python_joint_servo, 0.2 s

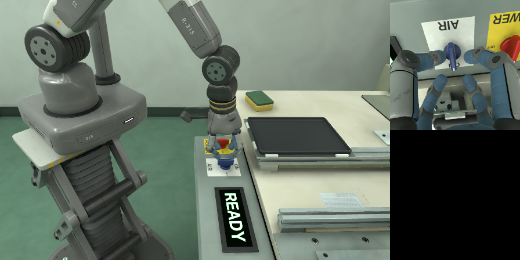R joints -27 38 105 8 31 -64, 377 204 926, 5 11 -99, 10 99 12, 34, tips 0 -24 123, 23 0 123, 0 23 123, -23 0 123. Torso joints 285. Camera 694 -259 1354, -56 62 -55, 73 68 2
arm.servo_j([-0.476, 0.671, 1.827, 0.143, 0.548, -1.112])
arm.gripper.move(0.034)
arm.move_thumb(0.000, -0.024, 0.123)
arm.move_index(0.023, 0.000, 0.123)
arm.move_middle(0.000, 0.023, 0.123)
arm.move_ring(-0.023, 0.000, 0.123)
torso.move(0.285)

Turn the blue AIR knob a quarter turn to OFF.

arm.servo_j([-0.510, 0.764, 1.725, 0.033, 0.621, -1.064])
arm.move_index(0.024, 0.000, 0.123)
arm.move_middle(0.000, 0.024, 0.123)
arm.move_ring(-0.024, 0.000, 0.123)
